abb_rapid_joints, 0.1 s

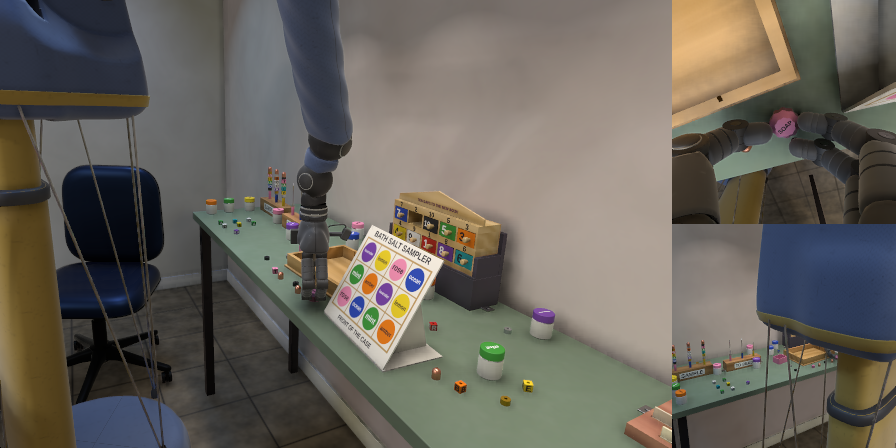R joints 61 90 -115 116 -39 -21 -128, 315 -618 16, 0 0 -100, -59 -81 0, 21, tips 0 -24 159, 15 23 161, -15 17 158. Torso joints 917. Base. Camera -338 -1343 442, 68 68 -26, 72 -70 4
MoveAbsJ [60.5,90.5,-114.5,116.4,-38.9,-21.3,-128.2], vmax, fine, tool0;
g_MoveTo 21.3;
Set_thumb [0.0,-23.9,158.8];
Set_index [15.2,23.4,161.0];
Set_middle [-15.2,16.5,158.3];
Set_torso [917.0];
Set_base [0.0,0.0,0.0];

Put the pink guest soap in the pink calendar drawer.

MoveAbsJ [61.2,91.3,-113.3,117.8,-41.1,-21.4,-126.9], vmax, fine, tool0;
g_MoveTo 6.4;
Set_thumb [0.0,-18.7,156.3];
Set_index [15.2,15.4,157.8];
Set_middle [-15.2,14.5,158.3];
Set_base [0.1,-0.1,0.0];
